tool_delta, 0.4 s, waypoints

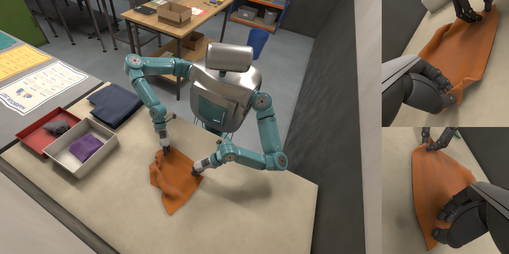R -76 866 512, 1 100 -4, 24 -4 -97, 19, tips 16 30 123, 21 59 125, 4 67 126. L 105 858 379, -1 100 0, 96 1 27, 1, tips 18 -42 123, 22 -59 126, 4 -57 125. Base. Camera 1684, 6 79 61, 100 -7 0

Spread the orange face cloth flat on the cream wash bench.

R500500491500500500512t500493501i500511501m500503499 L500500498500500500499t499483493i498516494m500507497 B500500500
